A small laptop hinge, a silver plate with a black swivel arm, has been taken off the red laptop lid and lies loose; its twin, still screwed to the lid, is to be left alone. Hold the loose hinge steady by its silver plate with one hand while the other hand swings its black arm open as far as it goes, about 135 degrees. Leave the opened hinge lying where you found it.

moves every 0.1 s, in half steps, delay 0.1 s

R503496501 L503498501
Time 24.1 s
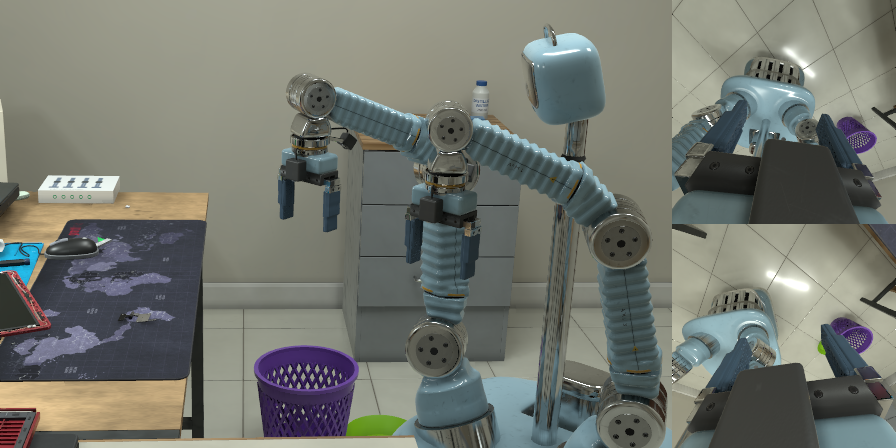C518 R488641692500600500423500563094e552620721 L543640639500600500423500564094e612622639

R502492499 L503492501
R502478499e500482500 L502478499e500482500
R502460499e500464500 L502460499e500464500
R503446501e498450501 L502446499e498452501
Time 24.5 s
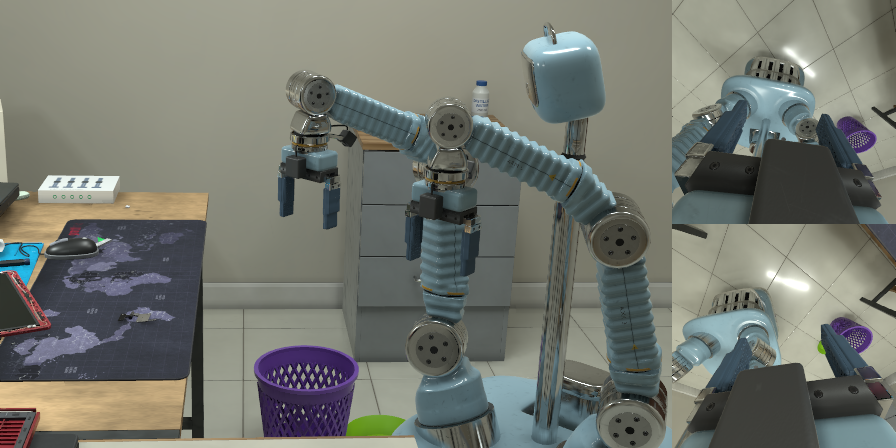C518 R488638692500600500423500563094e552619721 L543638639500600500423500564094e611621639

R503442501e494454500 L503442501e494454502
R503444501e496454499 L503444501e494456502
R503450501e498454501 L503450501e500454500
R502460499e506454500 L502462499e508452498
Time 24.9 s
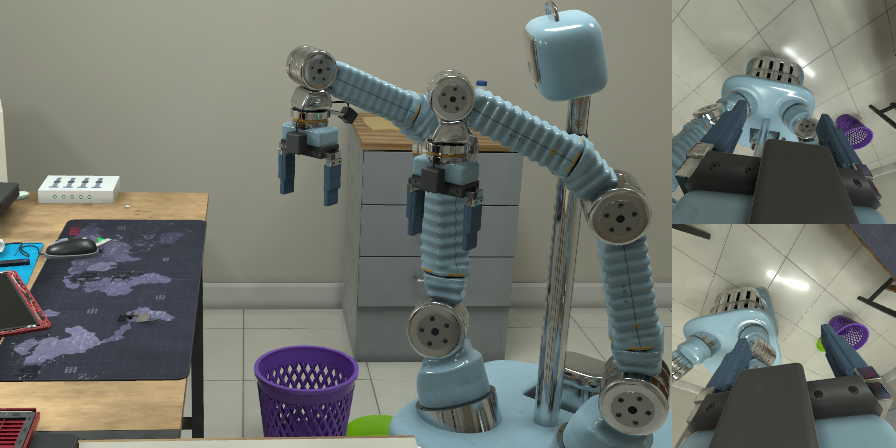C518 R488627693500600500423500563094e551610721 L543627639500600500423500564094e611612639

R502476499e508464500 L502476499e510462497
hold
hold
hold
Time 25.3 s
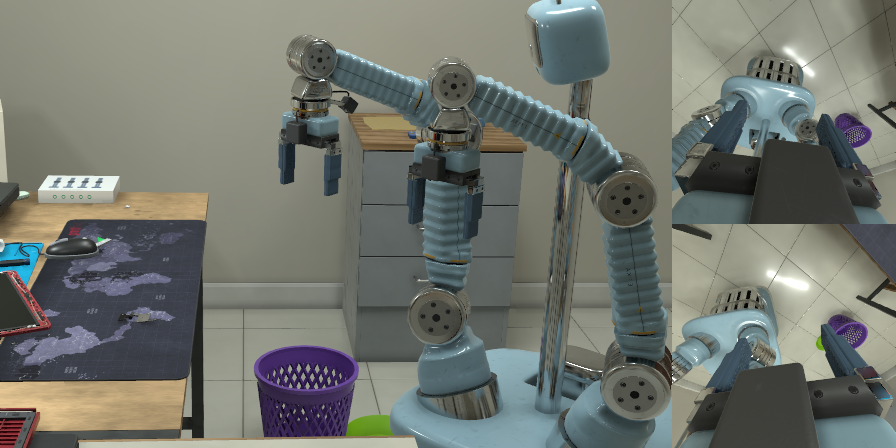C518 R488624692500600500423500563094e552603721 L543624639500600500423500564094e612605639

hold
hold
R485498492499506503460 L484500501500506506460
R467502483499510503460 L465502503498514515460
R445506473499516503460 L442506503499522523460
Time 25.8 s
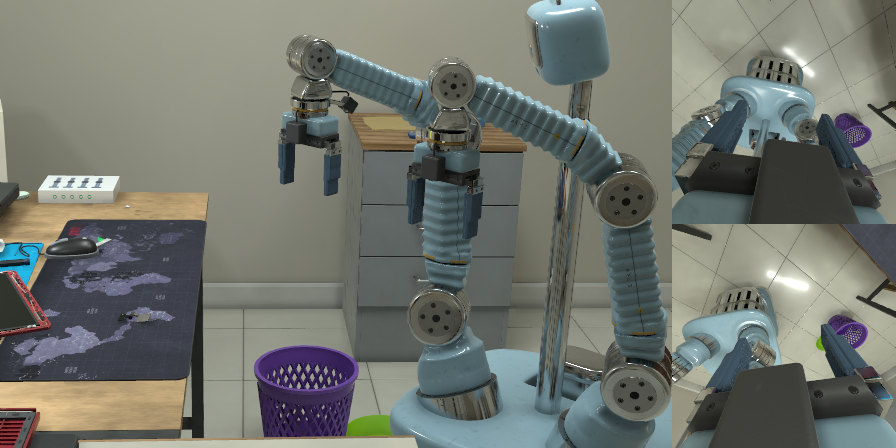C518 R487624692500600500423500564093e551603721 L542624639499600500424499565093e612605639

R435508468499520504474 L430506505498526528460
R428512464497522505500 L422506506497528530460
R428514464497522505500 L422506506497528530460
R430514463495522506500 L425508507498530532464
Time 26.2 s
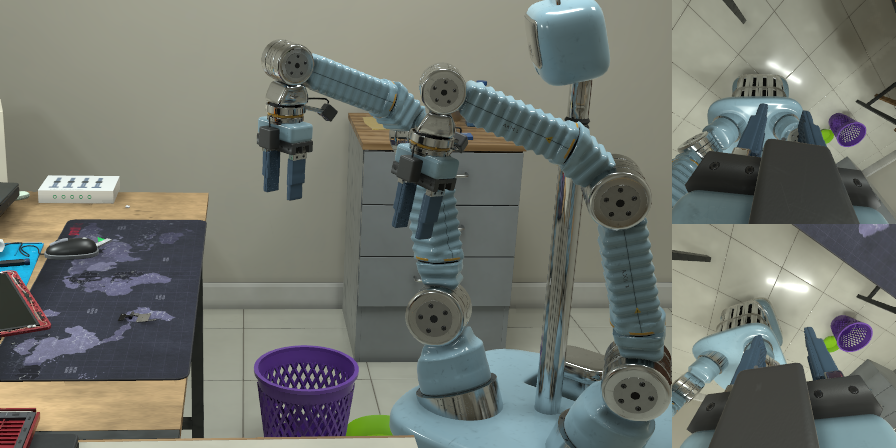C518 R475626686498600500432499573053e538604721 L529626640482598500436488576035e609605639

R430514463497524505500 L424510505498530532500
R430516463497522505500 L425510507498530532500
R428520464497522505500 L423512508498530532500
R430524465498522507500 L425512507498530532500
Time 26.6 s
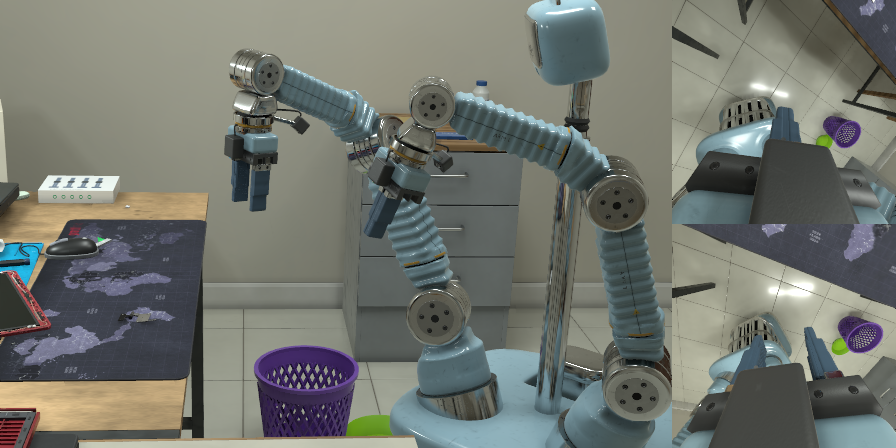C518 R460630679495600499444498583053e517611724 L513628641463593504456478587000e608606637

R432524465498524507500 L427512506499528532500
R434526464497522505500 L427514508499528532500
R432530465497522505500 L427516508498530532500
R433532467497522505500 L430518510498530532500
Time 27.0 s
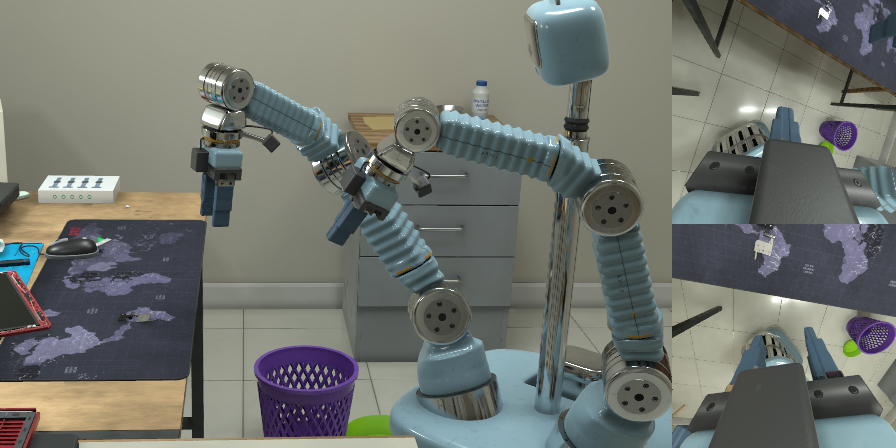C518 R446635672491600498458498591053e502619718 L498631642447584512479473594000e606607635

R435534468498522507500 L430518510498530532500
R438536469498522507500 L432520509499528532500
R438540469498522507500 L432522509499528532500
R440542471497522505500e463542455 L433522508498530532500
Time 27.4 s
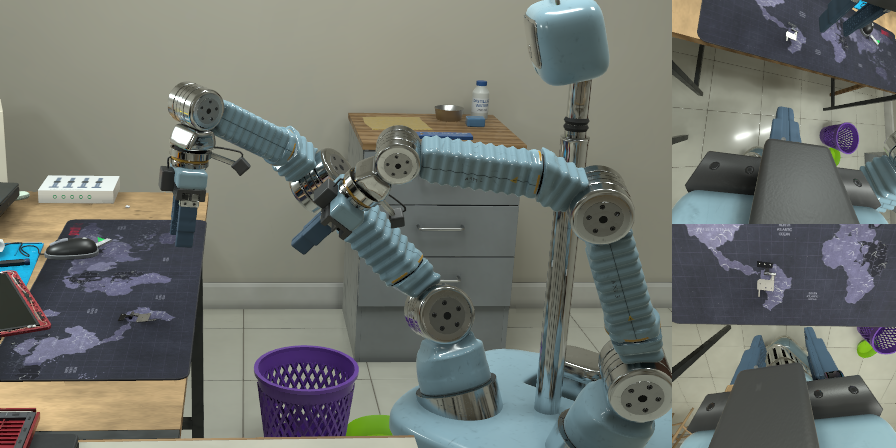C518 R433642666488599498472498596053e494625710 L484636644434572523504472596000e601609631

R443544472497522505500e465544456 L435526508498530532500
R449544476497522505500 L438528509498530532500
R455542478497520505500 L438530511499530532500
R465534484499514504500 L440530510499530532500
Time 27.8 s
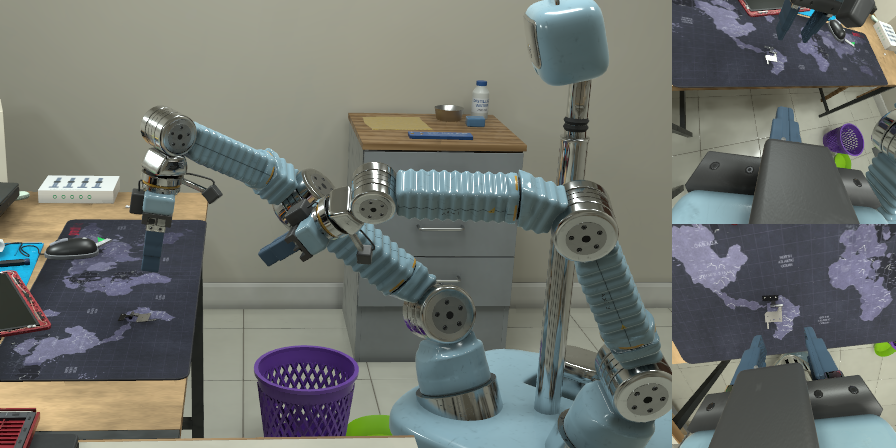C518 R421652660485599499487499599053e487633701 L470641646427557536528477593000e594614624

R477524486499510504500 L442534510499528530500
R487512493 L446536509499528532500
L449536510499528532500
L454536506499528530500
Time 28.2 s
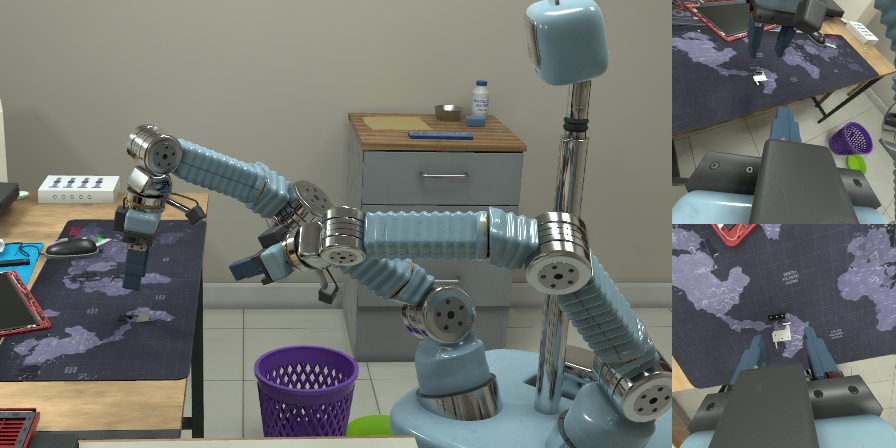C518 R415658658483598500495499600053e485637697 L459648648425543550550486586000e583625614

R504496501 L460532506498524526500
L470528505498520521500
L480520504499514517500
L490510503501508510500
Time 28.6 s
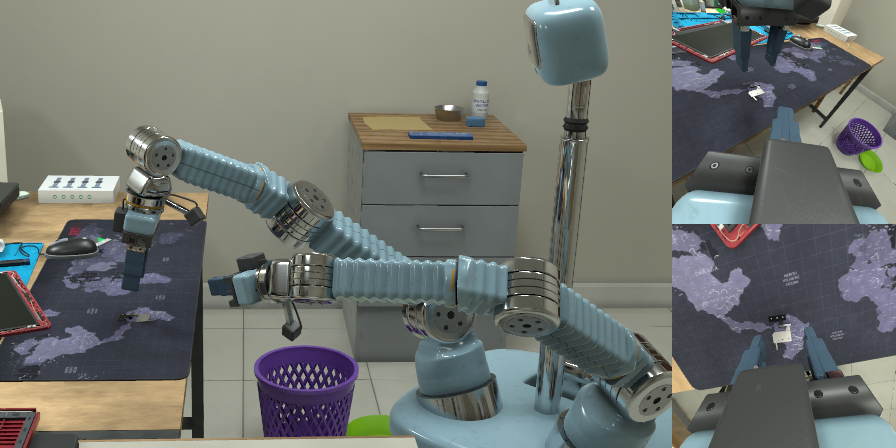C518 R415658657482598500495500600053e485637697 L450655649428531562565497576000e572640606

hold
hold
hold
hold
hold
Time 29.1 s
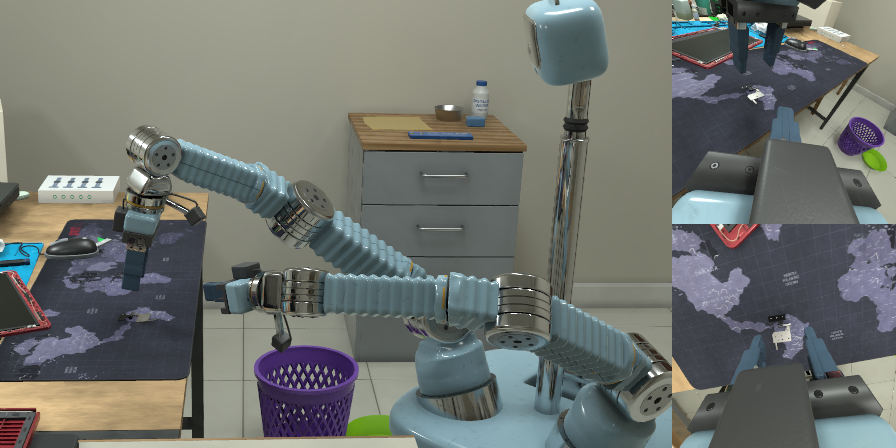C518 R415658658483598500495500600053e485637698 L448657650429527565568500574000e570643605

R504494501 L505494503
hold
hold
R504496501
hold
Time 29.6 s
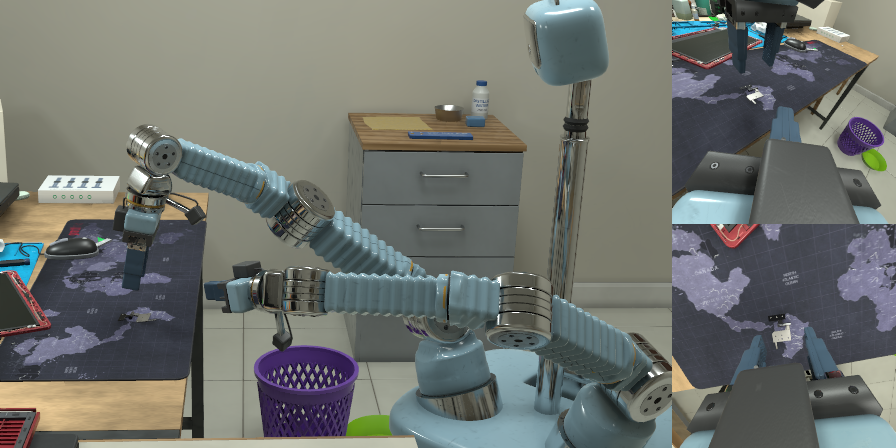C518 R416658658483598500495500600053e485637697 L449657650429527565568500574000e570643605

hold
R511510496499502498500
R519526494499504498500
R523542493499504498500
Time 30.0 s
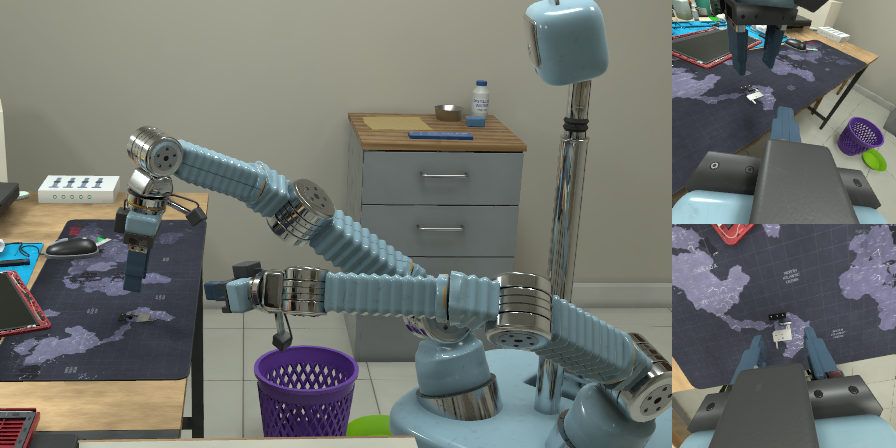C518 R417659657483599500496500600053e485636699 L449657650429527565568500574000e570643605

R519548494499504496500
R513546496501504496500
R508540500501504496500
R504526501
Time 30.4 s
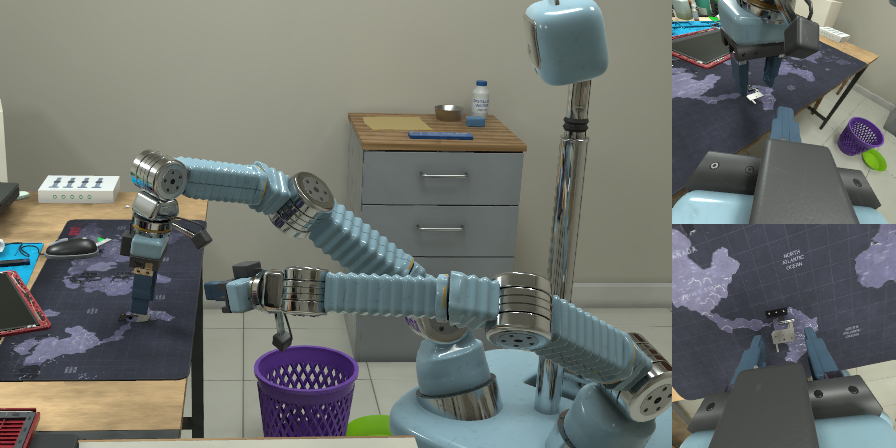C518 R419669656485599501499499600053e485635707 L449657650429527565568500574000e570643605

R503514501
R502504499
hold
hold
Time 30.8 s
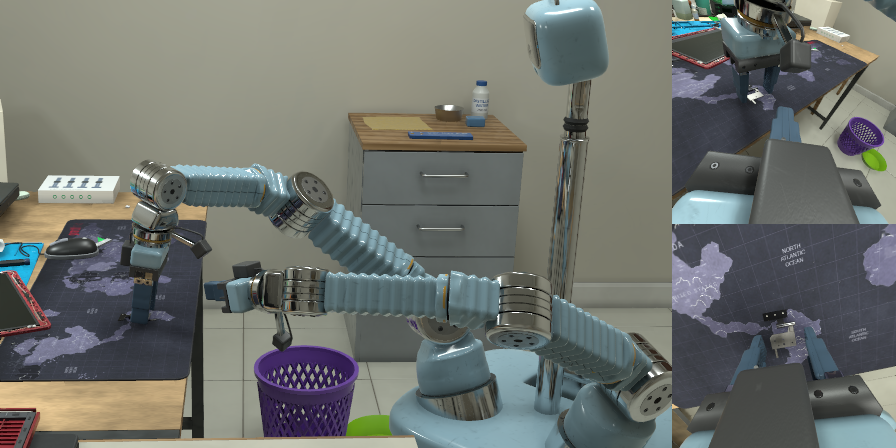C518 R419672656486599501500499600053e484636708 L449657650429527565568500574000e570643605

R504496501500500500460
R504496501500500500460
R503496501500500500460
R502496499500500500462
R502496499
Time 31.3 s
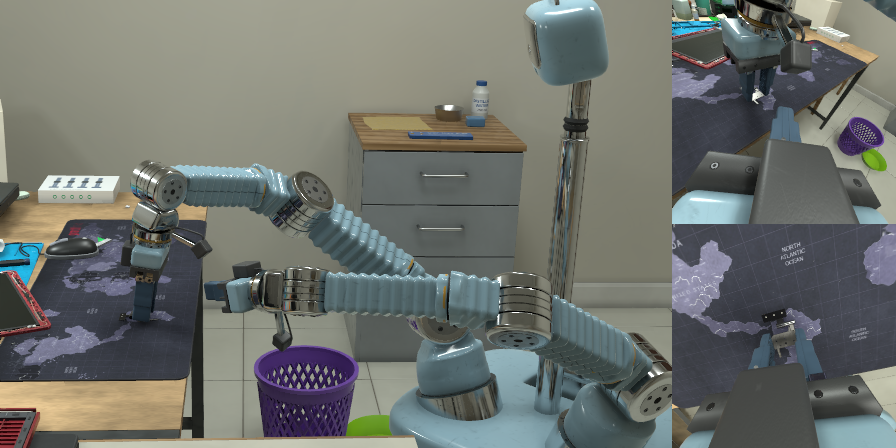C518 R420672656486599500500499600023e484635708 L449657650429527565568500574000e570643605

hold
R503494501
R503490501
R505482503
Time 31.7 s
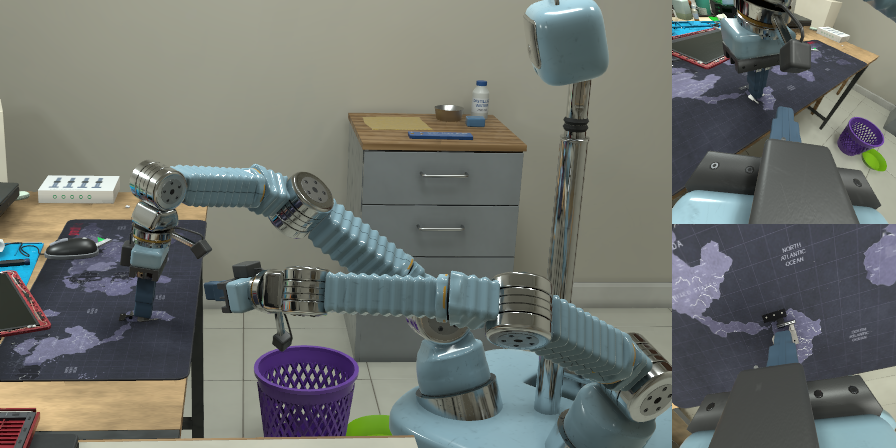C518 R420672656486599501500499600000e484636708 L449657650429527565568500574000e570643605

R513480507
R521482512498498501500
R529486520e513484536
R536490522500496500500e518480543
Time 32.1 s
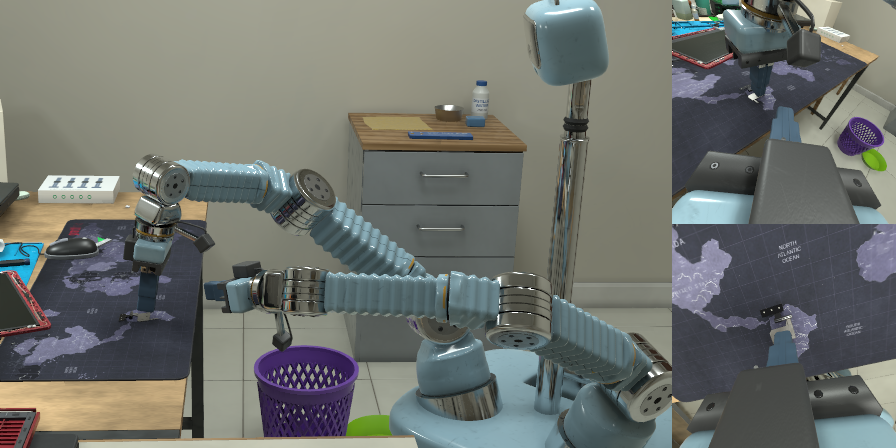C518 R421670657486599500499500600000e486634710 L449657650429527565568500574000e570643605

R539494523e521478541
R539498523500496500500
R532504521
R526506517500498500500
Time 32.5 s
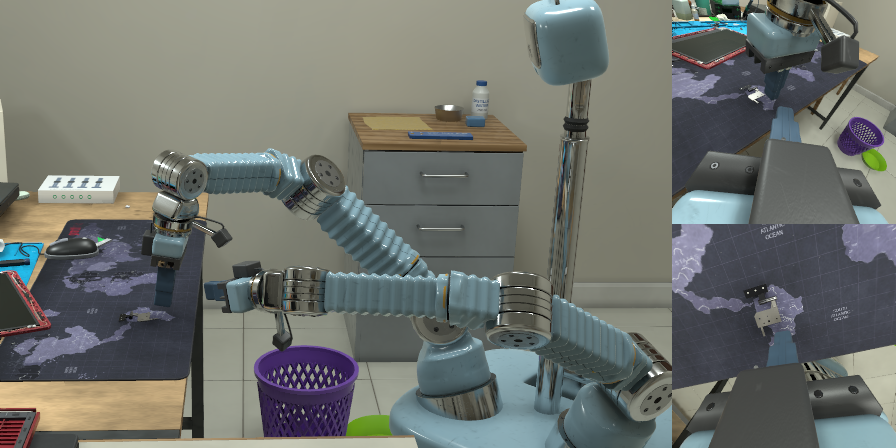C518 R428669661486599500497500600000e490629718 L449657650429527565568500574000e570643605

R518510511500498500500
R513510507
R505508503
R502502499500500500540
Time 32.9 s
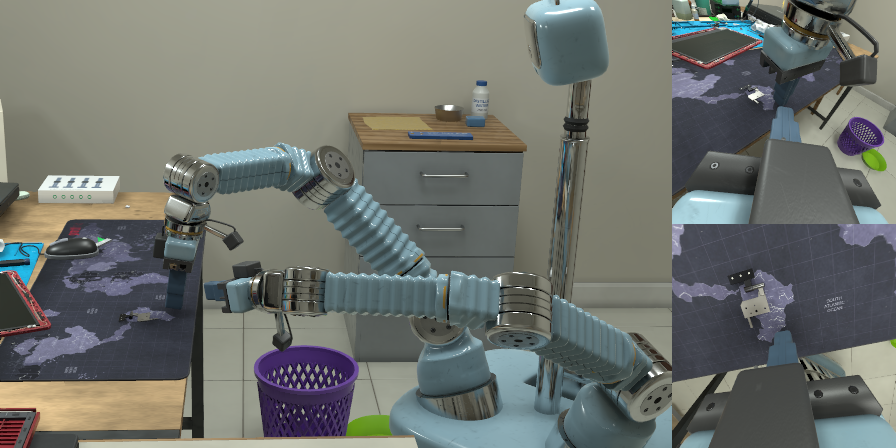C518 R432671664486599500496500600000e494626722 L449657650429527565568500574000e570643605

R502498499500500500540
R503496501500500500540
R503496501500500500537
hold
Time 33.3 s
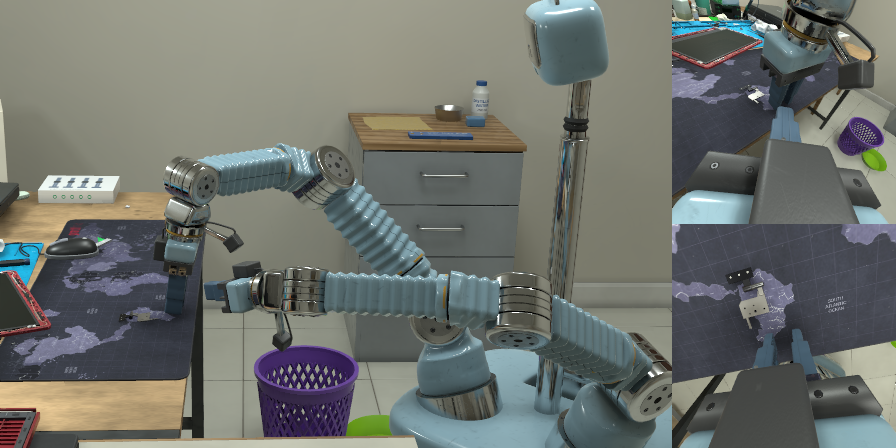C518 R432672664486599500495500600030e494626722 L449657650429527565568500574000e570643605

hold
R502494499
R500478500501500496500
R496460499501500491491
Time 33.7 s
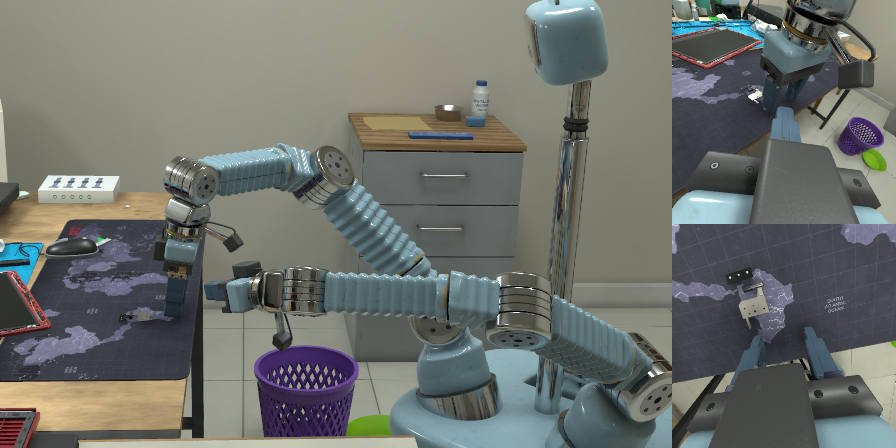C518 R432672664486599500496500600053e494626722 L449657650429527565568500574000e570643605

R487448498500500487500
R476448497500500485500
R469456495502500485500
R469470495502500487500
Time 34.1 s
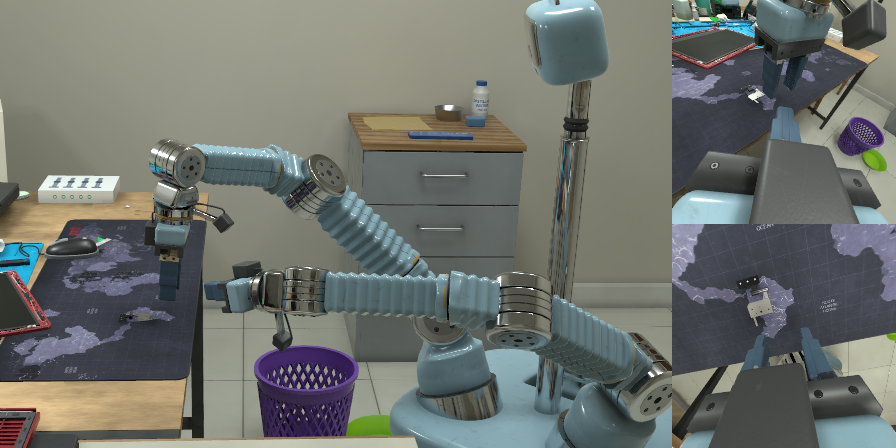C518 R429664664494600499495500600044e489630715 L449657650429527565567500574000e570643605

R482484495
hold
hold
hold
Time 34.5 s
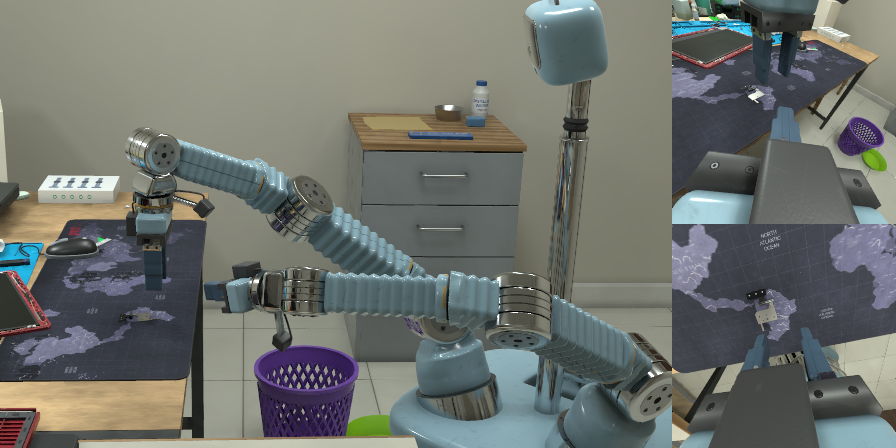C518 R424660663500600500495500600044e484636703 L449657650429527565568500574000e570643605

hold
R491496492500498506509
R480496483498496513500
R471500475497494518500
R469502474498492520500
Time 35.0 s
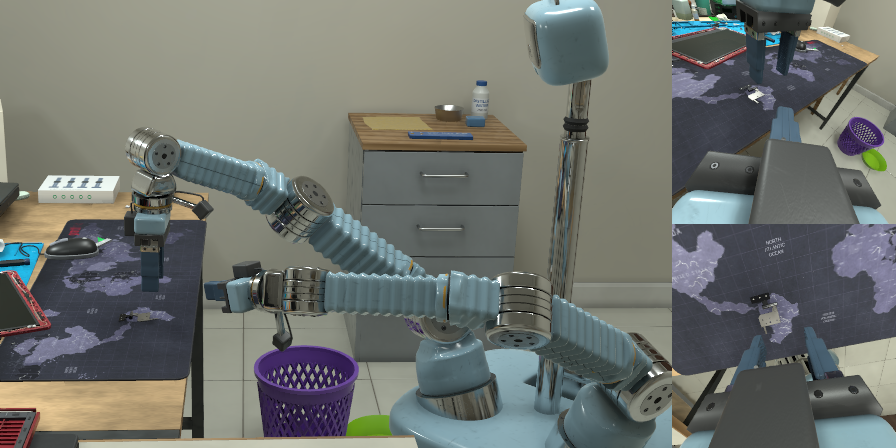C518 R422660661496600500494500600053e484636702 L449657650429527565568500574000e570643605

R474502477500494519500
R479500481498494515500
R490498488
R497498497499498504500
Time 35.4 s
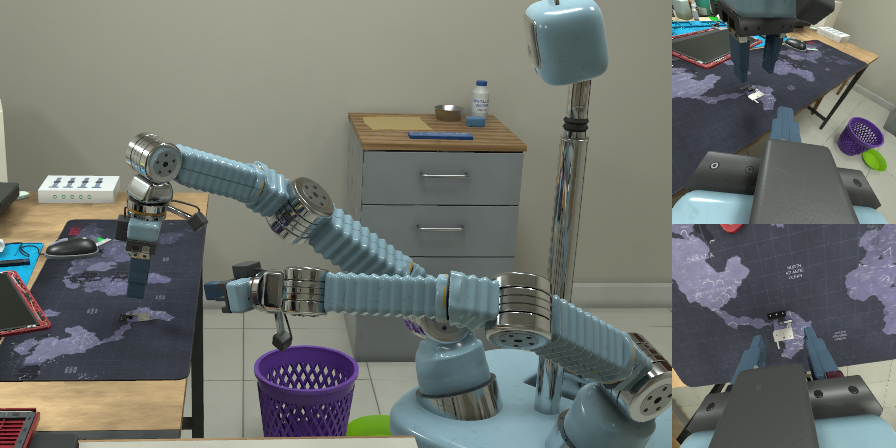C518 R417661657484599499490500599053e485636701 L449657650429527565568500574000e570643605

R502496499
hold
hold
R511510501
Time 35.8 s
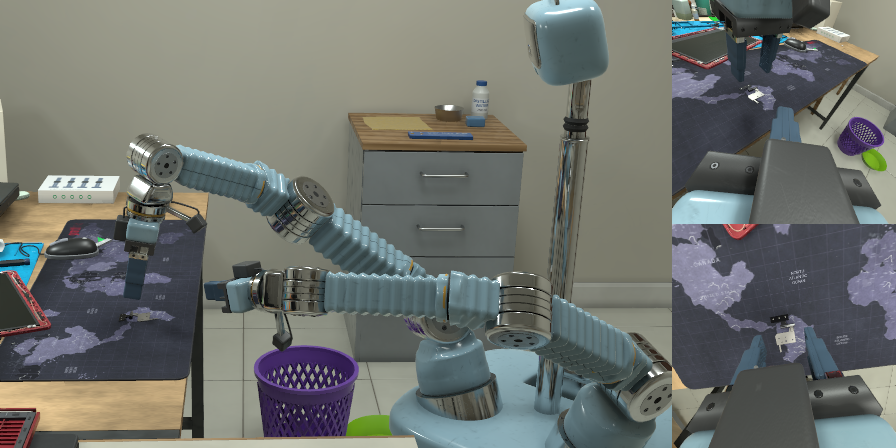C518 R416661656482598498489500599053e485636701 L449657650429527565568500574000e570643605

R520524502501500497500
R523534505501500496500e495502537
R518536503
R511534503499500496500
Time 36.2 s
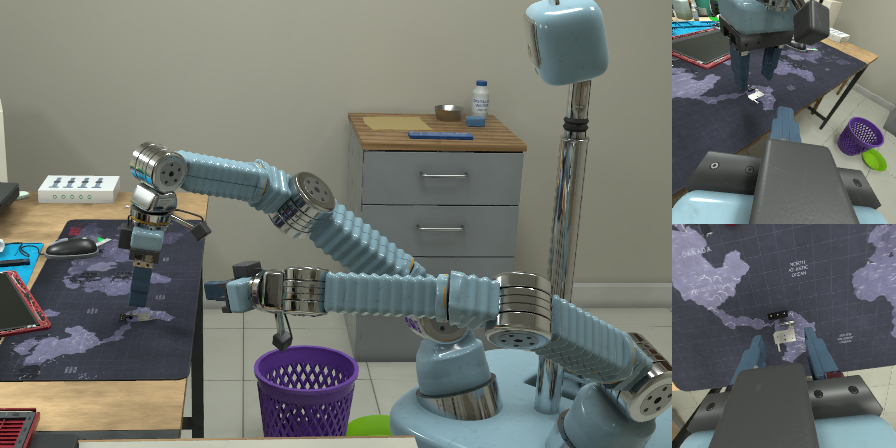C518 R418666656484599499489499599053e485635706 L449657650429527565568500574000e570643605

R507528502
R504518501
R502508499
R502500499
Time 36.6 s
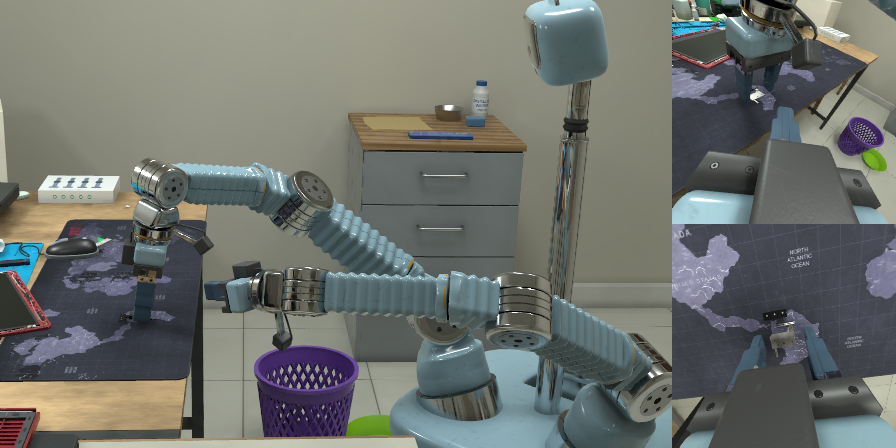C518 R419672657486599499489500599053e484636710 L449657650429527565568500574000e570643605

hold
R503498501500500500460
R503496501500500500460
R503496501500500500460
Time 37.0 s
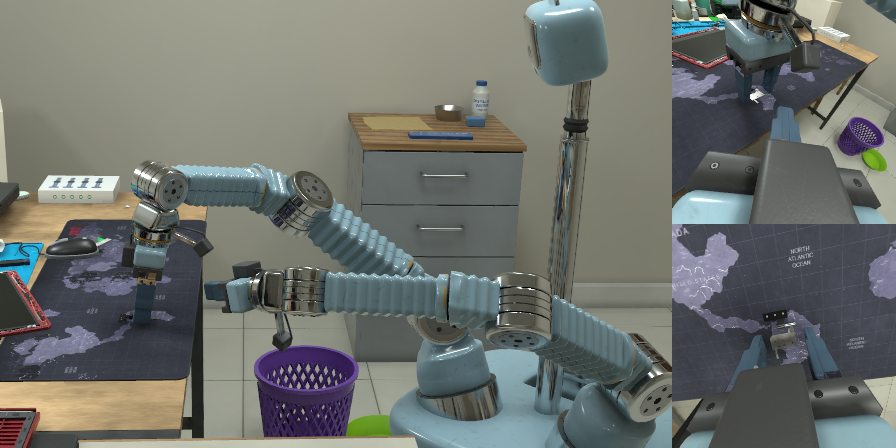C518 R419673657486599498489500599049e484636710 L449657650429527565568500574000e570643605

R503496501500500500465
hold
hold
R504490501
R507482502
